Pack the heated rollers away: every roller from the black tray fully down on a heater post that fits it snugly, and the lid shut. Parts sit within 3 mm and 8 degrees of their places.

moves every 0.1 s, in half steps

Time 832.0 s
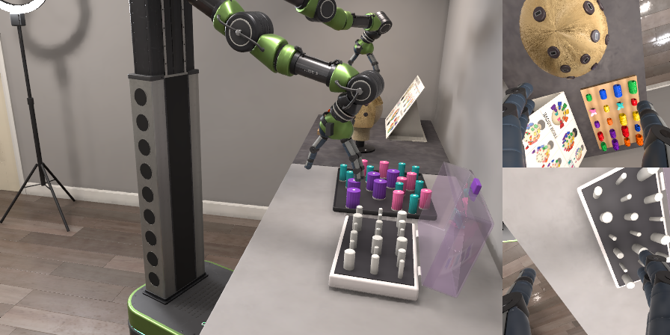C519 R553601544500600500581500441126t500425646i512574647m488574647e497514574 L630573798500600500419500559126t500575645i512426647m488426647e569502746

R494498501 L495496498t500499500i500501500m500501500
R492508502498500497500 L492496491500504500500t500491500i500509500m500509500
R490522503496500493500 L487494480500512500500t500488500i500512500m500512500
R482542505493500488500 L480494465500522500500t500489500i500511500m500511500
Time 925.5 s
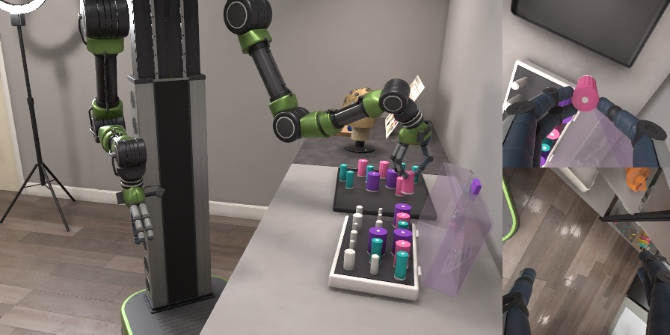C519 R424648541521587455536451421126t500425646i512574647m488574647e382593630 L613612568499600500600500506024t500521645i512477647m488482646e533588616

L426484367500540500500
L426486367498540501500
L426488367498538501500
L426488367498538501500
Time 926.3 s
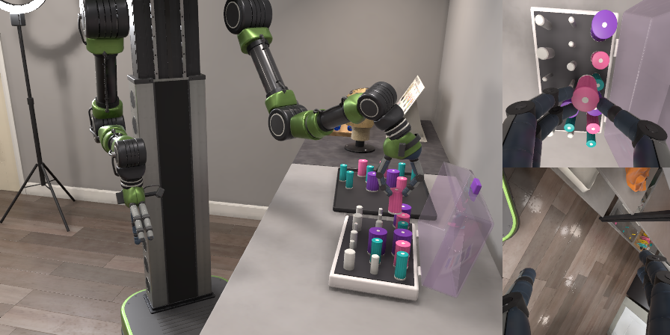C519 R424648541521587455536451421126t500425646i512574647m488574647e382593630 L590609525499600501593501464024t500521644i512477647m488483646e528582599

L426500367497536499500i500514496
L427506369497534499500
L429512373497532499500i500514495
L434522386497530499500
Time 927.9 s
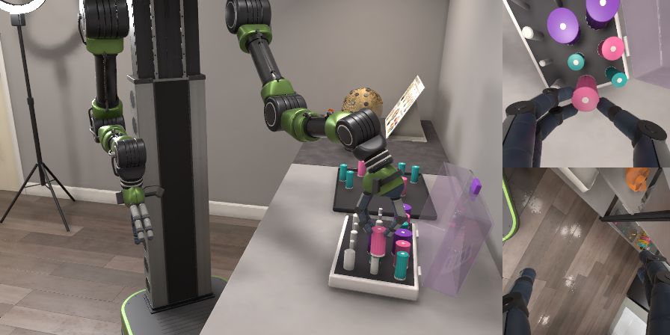C519 R424648541521587455536451421126t500425646i512574647m488574647e382593630 L571618491500600500576500434024t500521645i512477646m488483645e524571582

L501504502501500502500
L501510502
L501512502499500503500
L501514502499500503500
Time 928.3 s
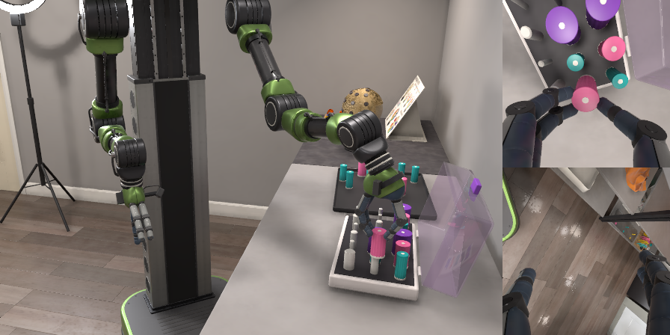C519 R424648540521587455536451421126t500425646i512574647m488574647e382593630 L571619491499600500575501434024t500521645i512477646m488483645e524570582

L502514503499500503500
L502518503499500503500m500501500
L498498501500500500500
hold
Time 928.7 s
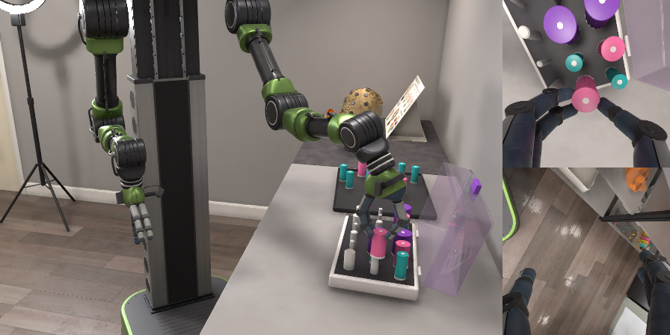C519 R424648541521587455536450421126t500425646i512574647m488574647e382593630 L572620491498600499575501434024t500521644i512477646m488483646e525570581

hold
hold
hold
hold
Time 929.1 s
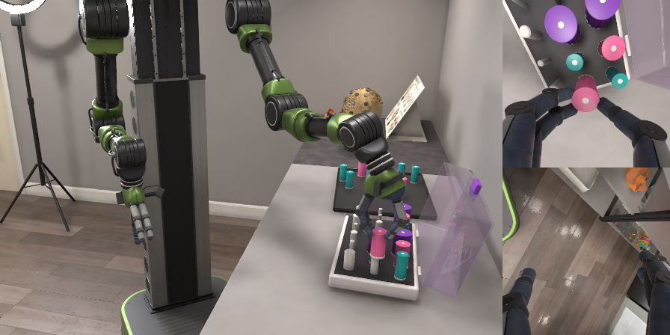C519 R424649540521587455536451421126t500425646i512574647m488574647e382593630 L571620490498600500575501434024t500521644i512477646m488483646e525570581

L497498504
L497498502
L494496501
L494498501
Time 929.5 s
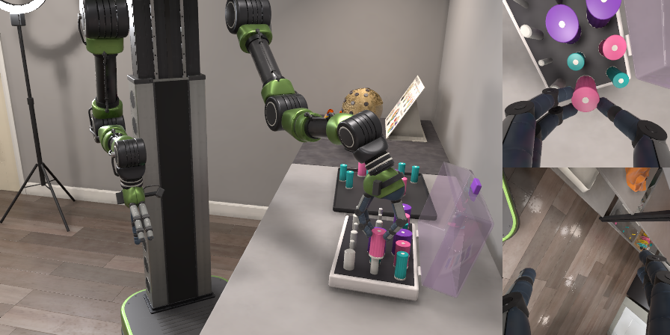C519 R424648540521587455536451421126t500425646i512574647m488574647e382593630 L571620491498600500575501434024t500521644i512477646m488483646e524570582

L494504501
L497508502
L497512502
L498514501
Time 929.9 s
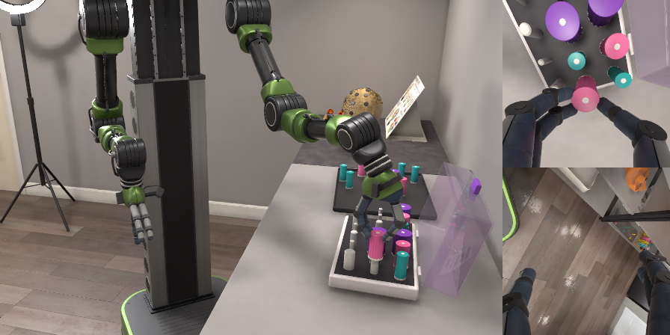C519 R424648541521587455536451421126t500425646i512574647m488574647e382593630 L570621491498600500575501434024t500521644i512477646m488483646e524571582

L498514501
L499514503
L499514503
L499514503
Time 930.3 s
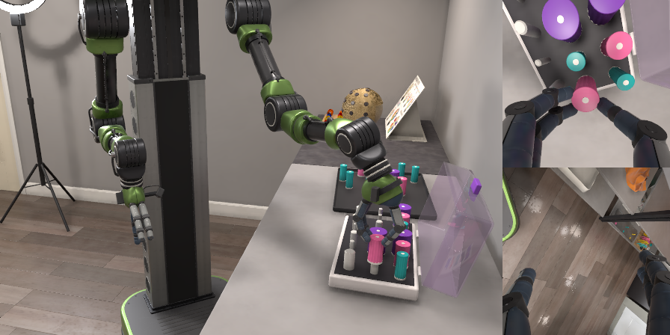C519 R424648541521587455536451421126t500425646i512574647m488574647e382593630 L570624490498600500575501434024t500521644i512477646m488483646e524571582

L499514503
L499514503
L499514503
L499514503
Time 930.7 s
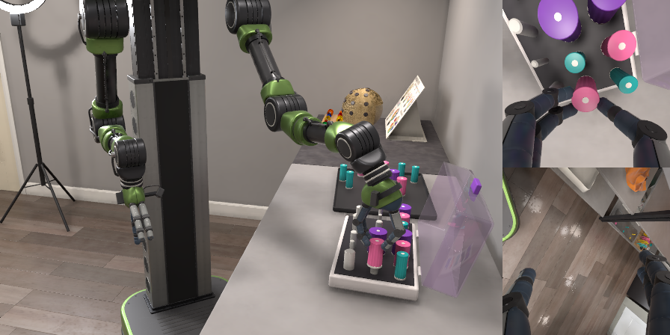C519 R424648541521587455536451421126t500425646i512574647m488574647e382593630 L570626490498600500575501434024t500521644i512477646m488483646e524571582

L499514503
L499514503
L499514503
L499514503
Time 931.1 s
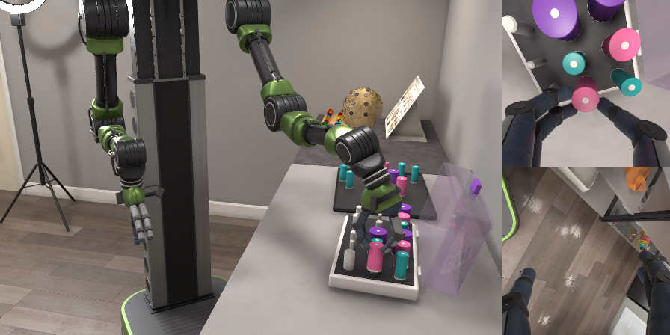C519 R424649540521587455536451421126t500425646i512574647m488574647e382593630 L570628490498600500575501434024t500521644i512477646m488483646e524571582

L499514503
L499514503
L499510503
hold
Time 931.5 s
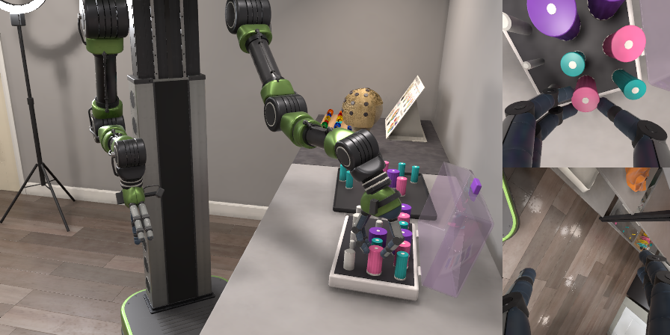C519 R424649540521587455536451421126t500425646i512574647m488574647e382593630 L570631490498600500575501434024t500521644i512477646m488483646e524571582

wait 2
Lt500491498i500512497
L500498504t500497499i500505499m500501500
L500494504t500501500i500499500m500499500
L500490504t500502500i500498500m500498500
L499484503t500503500i500497500m500496500
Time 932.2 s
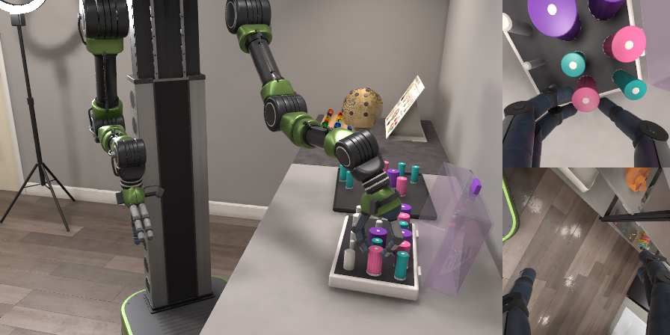C519 R424649540521587455536451421126t500425646i512574647m488574647e382593630 L570630490498600500575501434028t500523645i512476646m488482646e524571582

L501478506500498500500t500503500i500496500m500495500
L506474524500496500500t500503500i500498500
L515472547501490502500m500495500
L525474578501486502500t500502500m500495500
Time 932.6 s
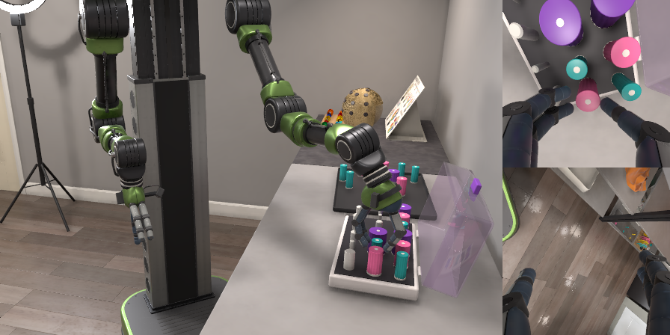C519 R424649540521587455536451421126t500425646i512574647m488574647e382593630 L571627493498600500577501436035t500527645i512473646m488477646e524573584

L534474598503482501500t500502500
L543480618503480501500i500499500
L549484628503478501500
L554490637503476501500m500499501
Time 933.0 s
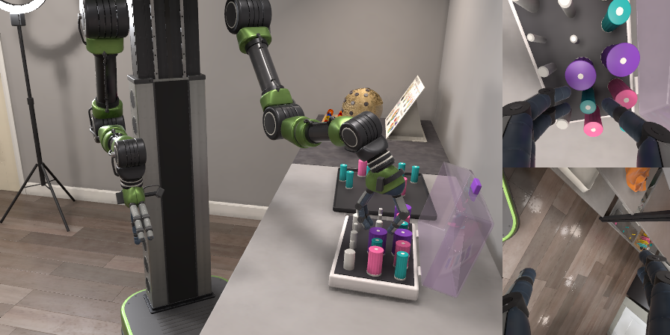C519 R424648541521587455536451421126t500425646i512574647m488574647e382593630 L577623510498600500583502444039t500528645i512472646m488473646e524581595

L555494639504474500500
L558498640504472500500
L560500640504470500500
L560502640503470501500
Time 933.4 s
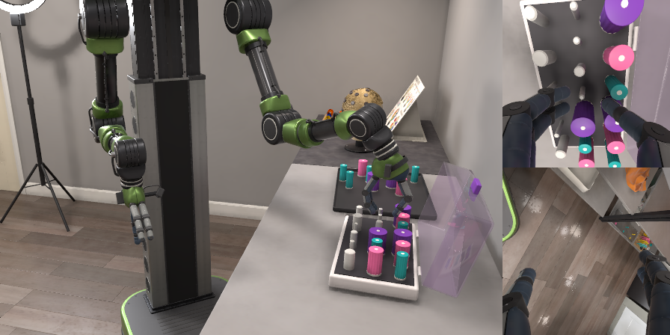C519 R424648541521587455536451421126t500425646i512574647m488574647e382593630 L587623532498600501590503457039t500529645i512472646m488472647e524588607

L561502642504470500500
L560502640503470498500
L560504640503470498500
L560504640503470498500
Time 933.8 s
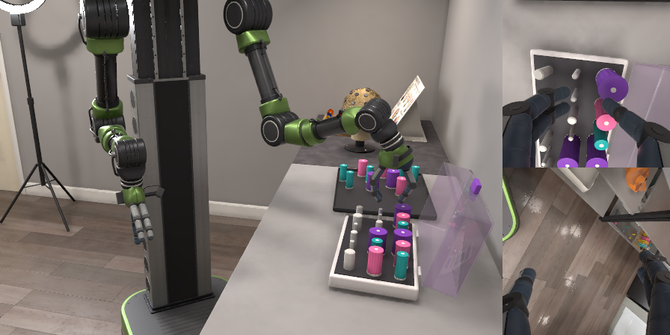C519 R424648541521587455536451421126t500425646i512574647m488574647e382593630 L596623551497600502596503471039t500529645i512472646m488472647e524592617

L560506640503470498500
L560506640503468498500
L558508641502468499500
L560510640501468497500
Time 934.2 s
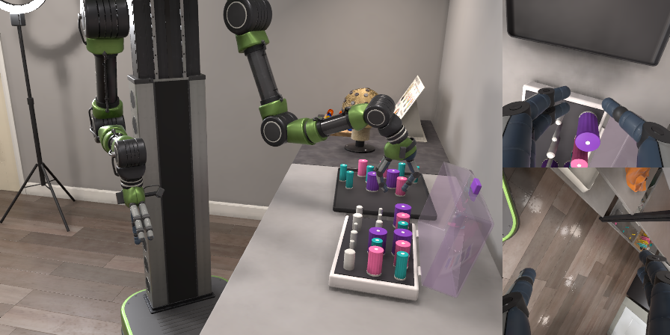C519 R424648541521587455536451421126t500425646i512574647m488574647e382593630 L607625576498600503599503490039t500529645i512472646m488472647e524594625

L558512641501470497500
L559512639501472497500
L559512639501472497500
L558512640501472497500
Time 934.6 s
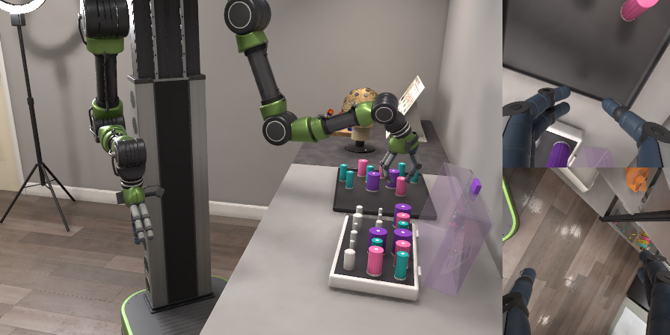C519 R424648541521587455536451421126t500425646i512574647m488574647e382593630 L616627596498600502600502504039t500529645i512472646m488472647e525594631

L558514640498472497500
L555516634498474497500
L550516626498474497500
L543516609499478498500
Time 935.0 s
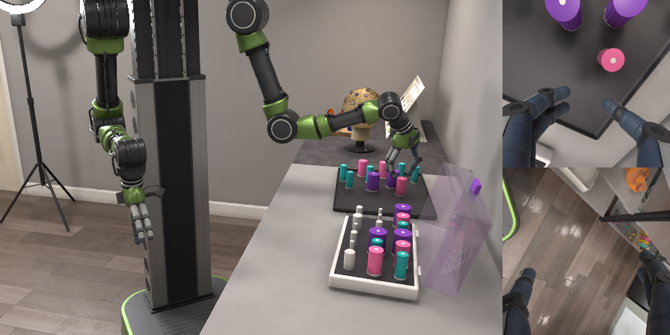C519 R424648541521587455536451421126t500425646i512574647m488574647e382593630 L626630620499600501598501521039t500529645i512472646m488472647e528594636

L535516591499480498500
L523518562499484498500
L512518537499486498500
L504512516
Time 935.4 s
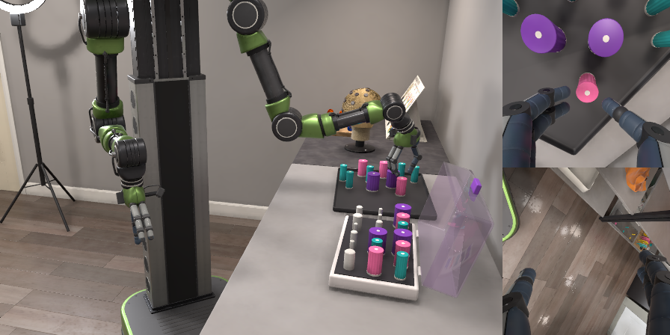C519 R424648541521587455536451421126t500425646i512574647m488574647e382593630 L631633631499600500595501531039t500529645i512472646m488472647e531593639

hold
hold
hold
L497512499
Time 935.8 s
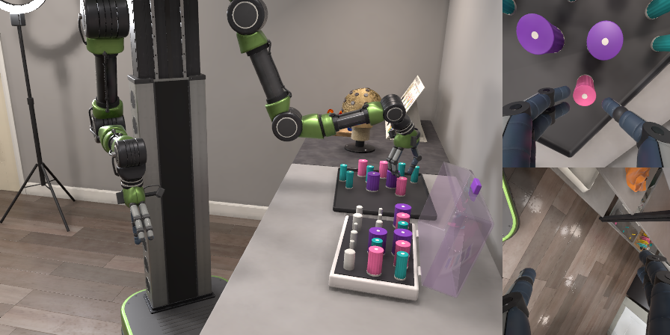C519 R424648541521587455536451421126t500425646i512574647m488574647e382593630 L631634632500600500595500533039t500529645i512472646m488472647e531593639

L497524499
L497536499
L498536501
L498526501
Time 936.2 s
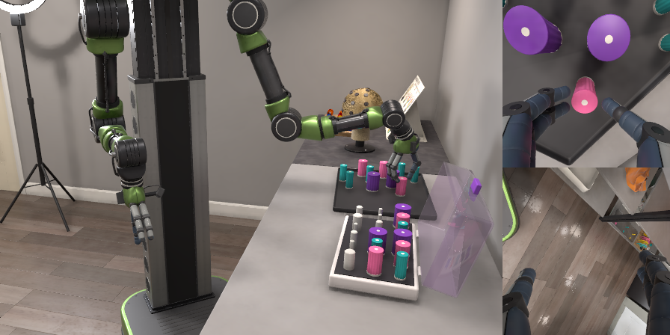C519 R424648541521587455536451421126t500425646i512574647m488574647e382593630 L631639632499600500595501533039t500529645i512472646m488472647e530594639

L497514502
hold
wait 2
L498498501
Lt500496501i500504501m500506500
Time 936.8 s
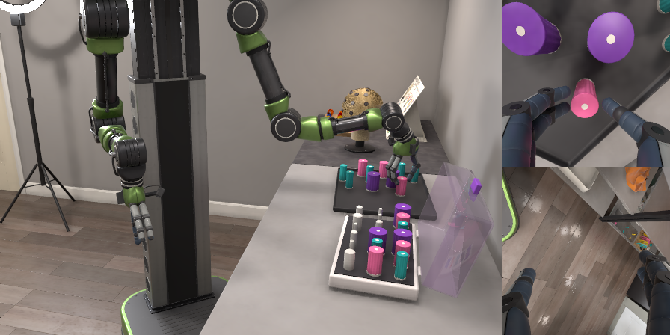C519 R424648541521587455536451421126t500425646i512574647m488574647e382593630 L631640632500600500595500533039t500529645i512472646m488472647e530594639

L498500501
Lt500496500i500505500m500506499
L498502501t500495500i500506500m500506500
Lt500494500i500506500m500505500
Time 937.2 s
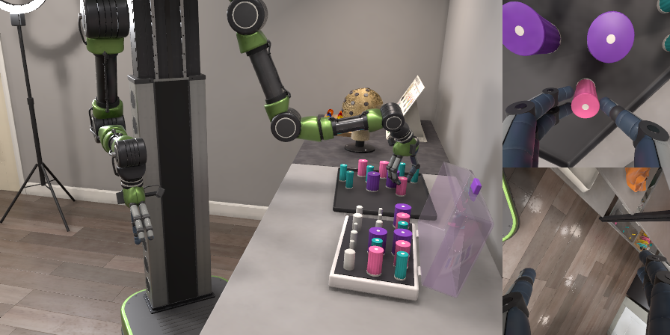C519 R424648541521587455536451421126t500425646i512574647m488574647e382593630 L631641632500600500595500532031t500525646i512476647m488478647e530594639

L498498501t500500499i500505500m500500499
L497492499t500497499i500502499m500503499
L497480499t500492497i500505498m500507498
L488466482t500487496i500508497m500510497
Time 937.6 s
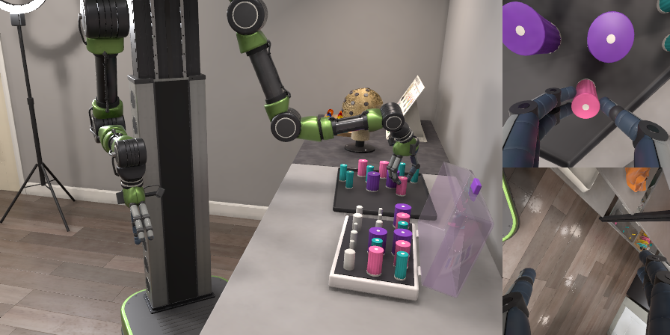C519 R424648541521587455536451421126t500425646i512574647m488574647e382593630 L631640632500600500595500533027t500523645i512479647m488479647e530594639

L472456449502498499500t500490497i500507498m500508498
L453450416502496499500
L440450389
L434450379500494500500
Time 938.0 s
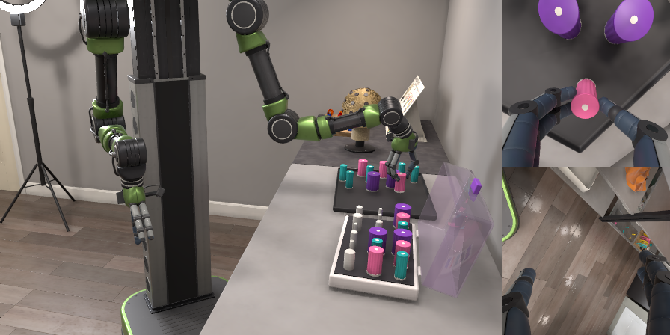C519 R424648541521587455536451421126t500425646i512574647m488574647e382593630 L626633621500600500594500534026t500522645i512479647m488479647e527594636

L433454372501494502500t500490497i500508497m500509497
L430456372499492503500t500488497i500509497m500510497
L430460370499494503500t500487496i500510497m500511497
L430460370499492503500
